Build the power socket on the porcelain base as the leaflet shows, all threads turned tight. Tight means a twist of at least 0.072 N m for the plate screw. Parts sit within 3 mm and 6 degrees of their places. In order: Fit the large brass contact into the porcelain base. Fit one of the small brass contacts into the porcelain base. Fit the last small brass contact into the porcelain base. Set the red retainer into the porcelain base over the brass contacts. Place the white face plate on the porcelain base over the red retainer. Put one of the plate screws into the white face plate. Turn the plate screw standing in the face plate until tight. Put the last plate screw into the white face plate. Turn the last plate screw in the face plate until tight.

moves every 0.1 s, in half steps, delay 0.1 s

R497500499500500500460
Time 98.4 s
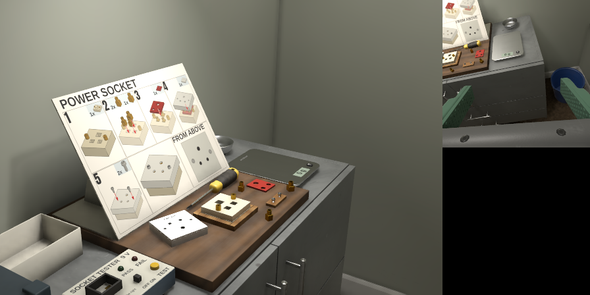C521 R654559509424548544556513582110e660473419

R482498498501498497460
R457492494503494497460
R424486490502490495500
R398484488502486495500
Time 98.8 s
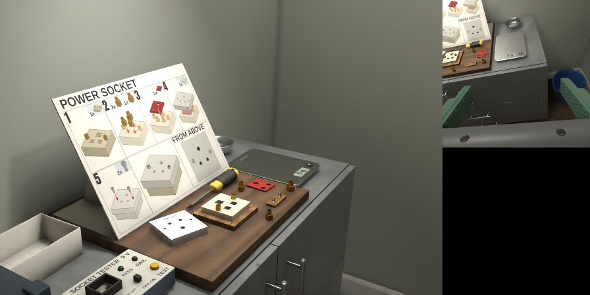C521 R648558508424549542553511584102e659473416

R384482485502484495460
R381482484502482493460
R379480484502482493473
R380480486502484493500
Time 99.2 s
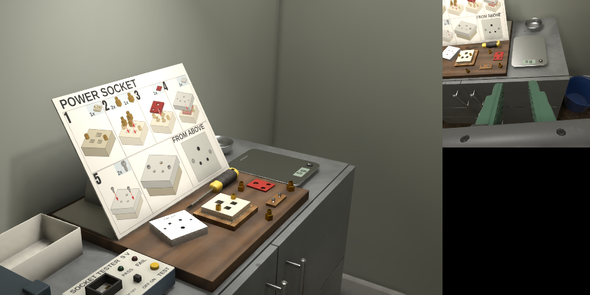C521 R622554505422553533543507590024e656473408

R380480486502484493500
R380480486502482495500
R380480486504482494500
R380480486504484492500
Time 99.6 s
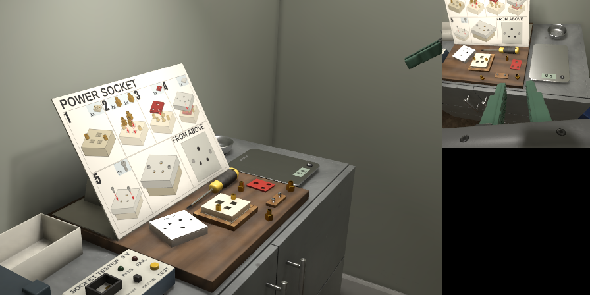C521 R596550502421557523531504595024e658473406

R380482486502484493500
R380482486502484493500
R380480486502484493500
R380480486502482493500
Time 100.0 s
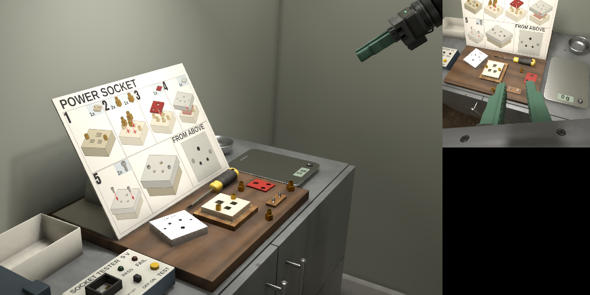C521 R570546499422561515519501598024e656473412

R384482487500484494500
R389484487499484496500
R409484489499488496500
R435488492499492498500
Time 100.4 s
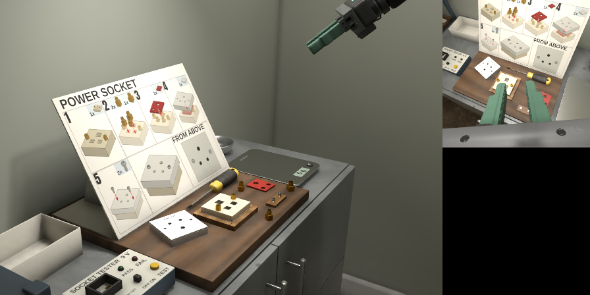C521 R545542496424565505507500600024e646474422

R464492494500494500500
hold
hold
hold
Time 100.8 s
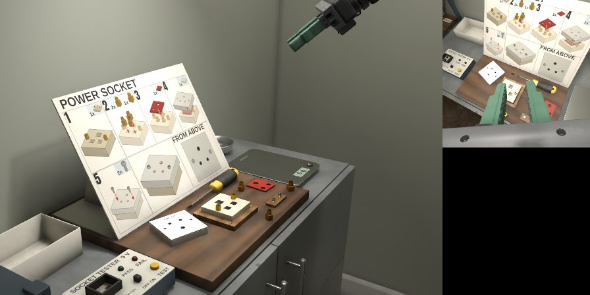C521 R538541495425566503504500600024e640475425

hold
hold
R504498499
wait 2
R502498499
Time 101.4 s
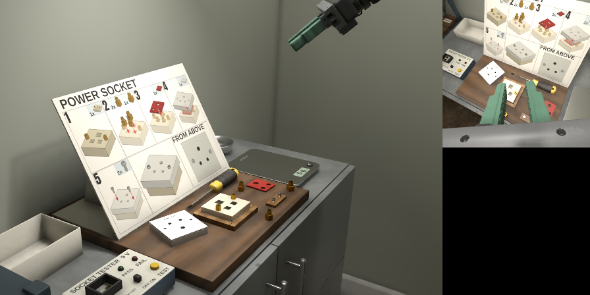C521 R538541495425566503504500600024e641475425

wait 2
R502506499e500508500
R502518499e500520500
R499530498e500532500
R499540498e500538500
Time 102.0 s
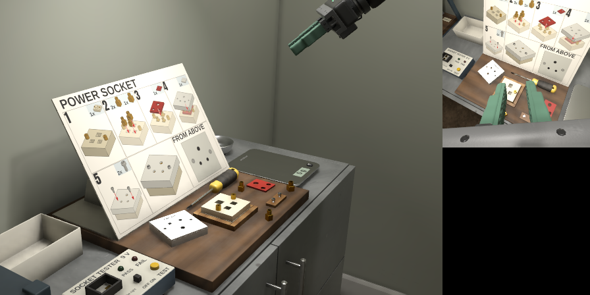C521 R538544495425566503504500600024e641477425

R502550499e498540501
R502546499e500540500
R502542499e500540500
R502536499e502540499
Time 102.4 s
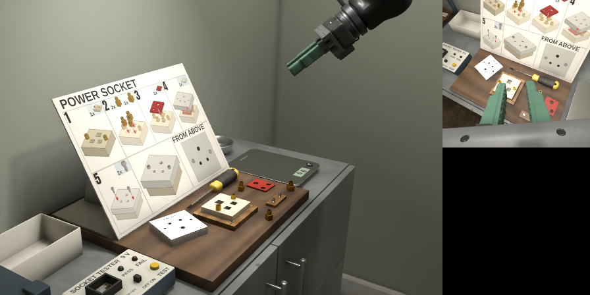C521 R538554495425566503504500600024e640485426

R502536499e502540499
R502538499e502540499
R502540499e500540500
R502540499e500540500
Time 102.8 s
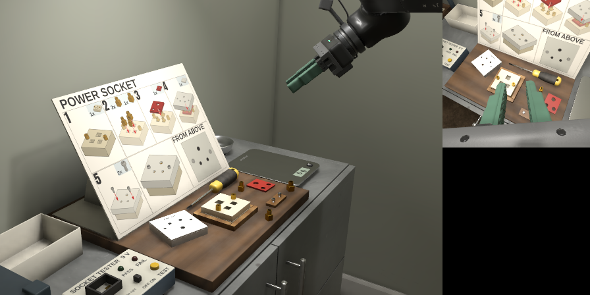C521 R538563495425566503504500600024e640494426

R501538497e500540500
R501538497e500540500
R502538499e500540500
R500538500e500540500
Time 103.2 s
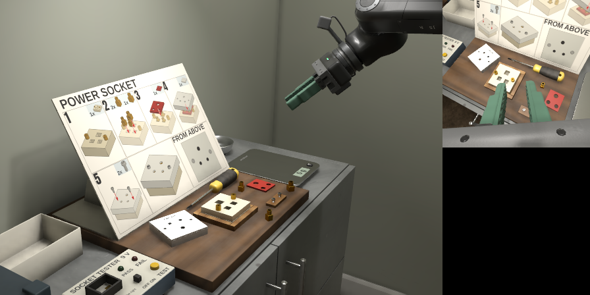C521 R538572495425566503504500600024e640503426

R500538500e500540500
R502534499e501540497
R502522499e503536497
R502508499e503520497
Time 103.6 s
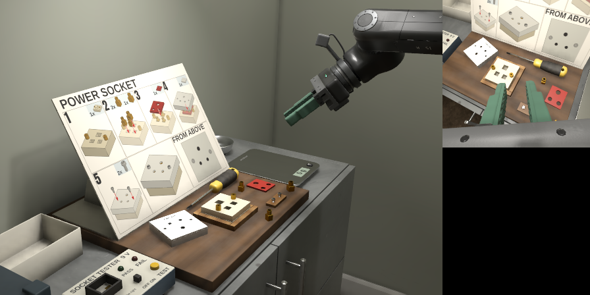C521 R538580495425566503504500600024e640512426

hold
hold
hold
hold
R513526512501512496504
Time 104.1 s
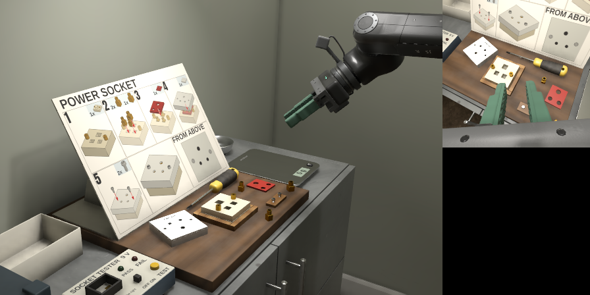C521 R538580495425566503504500600024e641515425

R527554528500524489500
R539580543499534485500
R547598553496542484500
R545604554494542483500
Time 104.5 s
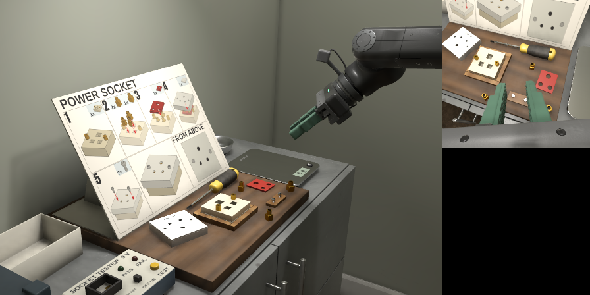C521 R543591501431571514520500598027e640515426

R534600552495538485500
R513586540498526490500
R491572529500514494500
R482556520
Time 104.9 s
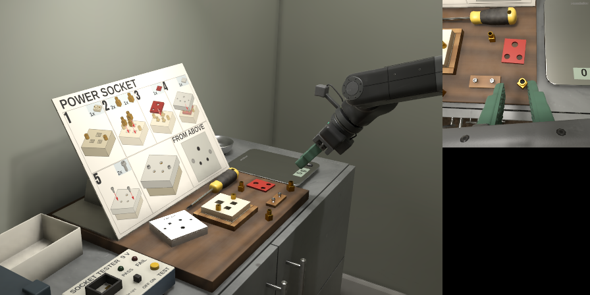C521 R550612512444578528545500589028e632518433

R480542514500502500500
R488522507
hold
hold
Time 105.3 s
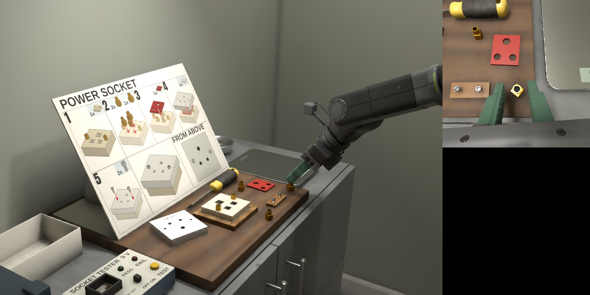C521 R546622515446579529547500588028e624521439

hold
hold
R498504501500502500500
R495510504
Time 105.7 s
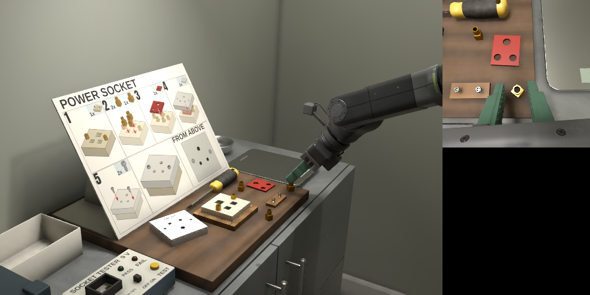C521 R546622515445578529547500588028e624521438

R495512504
R497510503
R498506501
R498502501500502500500
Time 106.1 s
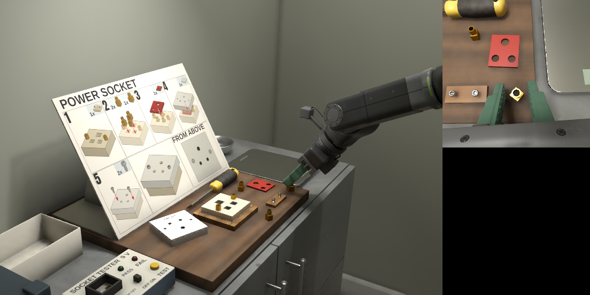C521 R544625516446579530548500588028e622522440

hold
hold
hold
R502498499500500500472
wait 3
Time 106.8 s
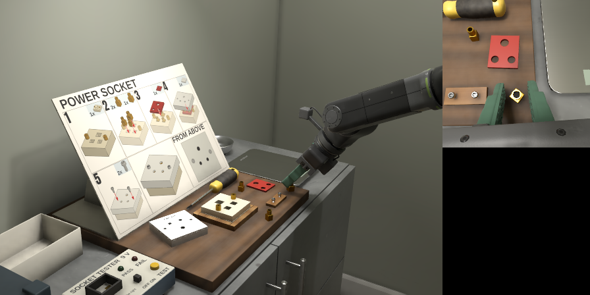C521 R544625517446579530549500587028e622523440

hold
hold
hold
hold
R501474497
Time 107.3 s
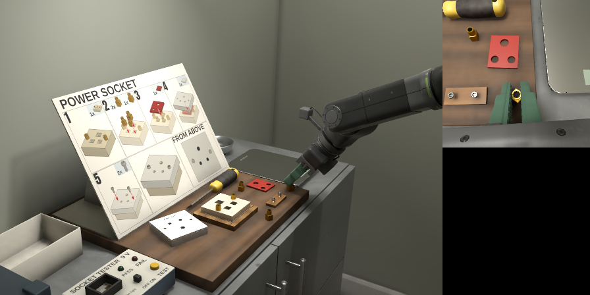C521 R544625517446579530549500587010e622523440

R498450494500498500500
R480440482500490500500
R457446469500480500500
R429464451500468500500
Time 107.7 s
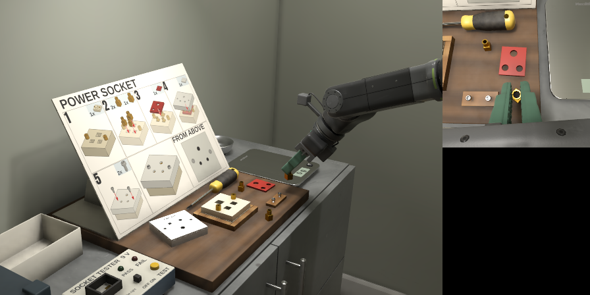C521 R541615514445579527544500590010e625521437

R409484437501460502500
R403496433500456500500
R403500433500456500500
R406500434499456503500
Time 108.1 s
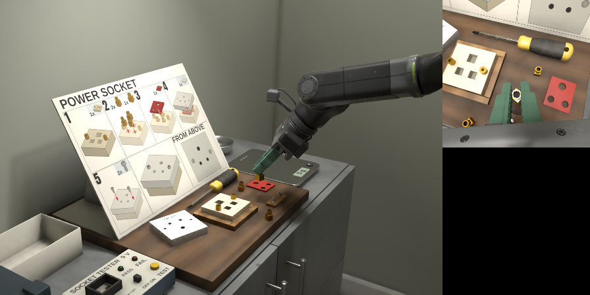C521 R521612501440579510515499599010e618523437

R413500436499458503500
R432504448500468500500
R452510462500478500500
R473518480499486503500
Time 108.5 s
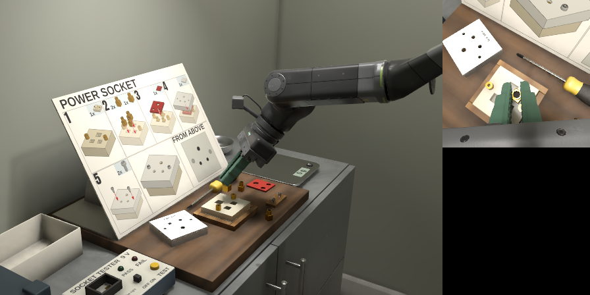C521 R504613489439579493488499599010e608528439

R489522493
R499514498500498500500
hold
hold
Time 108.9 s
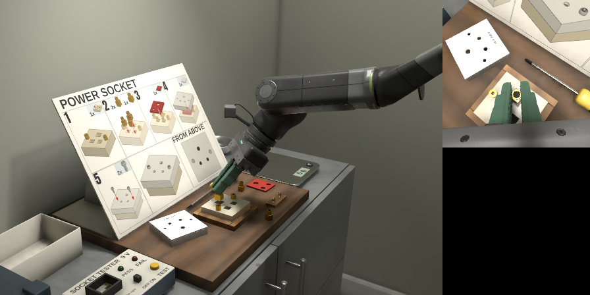C521 R501617487439579490483500599010e604531440

hold
R503500501
R503504501
R503504501
R502504499
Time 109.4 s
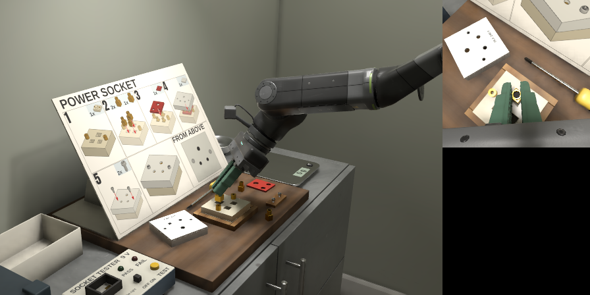C521 R501618487439579490483500599010e604531440

R502504499
R502504499
R502504499
R502504499
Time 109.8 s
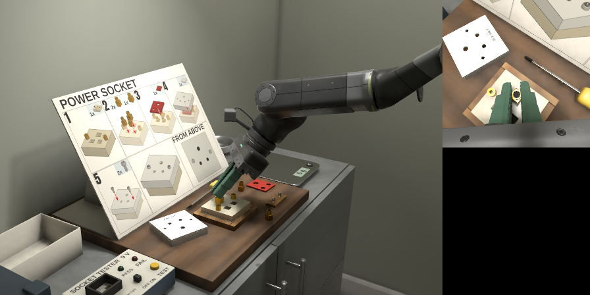C521 R501619487439579490483500599010e603531440

R502506499
R502508499
R502508499
R502506499
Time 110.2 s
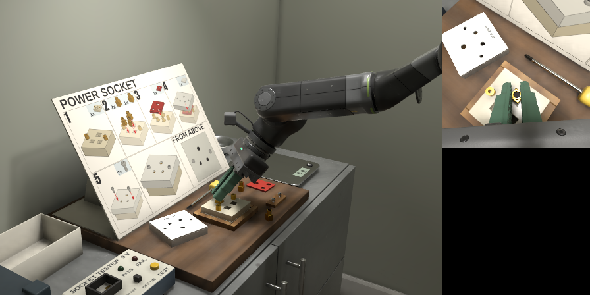C521 R501621487439579490483500599010e603532441

R502504499
hold
R502500499500500500510
R502500499500500500507
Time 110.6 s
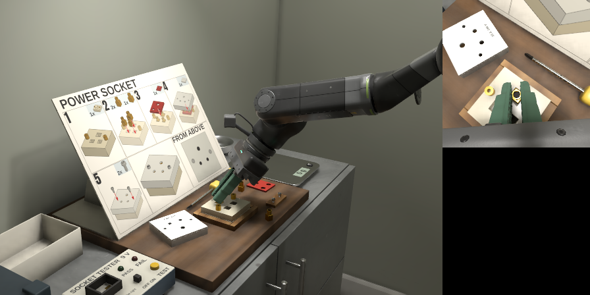C521 R501622487439579490483500599010e602532441

hold
hold
hold
hold
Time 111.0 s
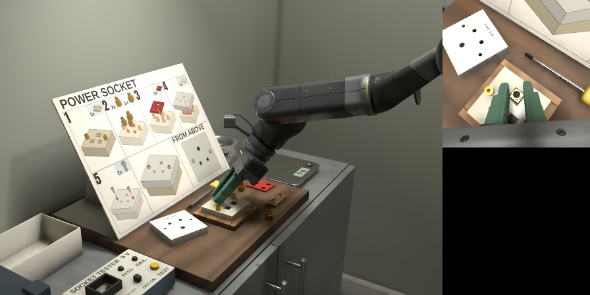C521 R501622487439579490483500599017e602532441

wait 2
R503486501
R506474500500502500500
R525468493500508500500
R550472486500516500500
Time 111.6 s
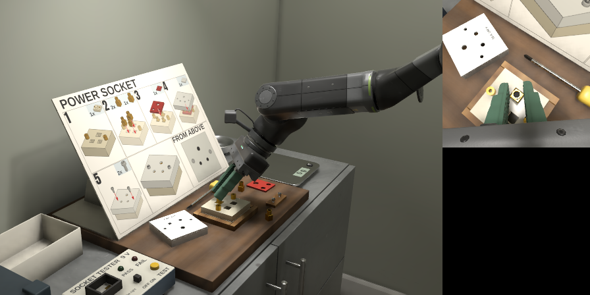C521 R502619487439579491485500599017e603531440

R584482478500528500500
R609494473500538500509
R613502471500540500500
R597510475499536498500
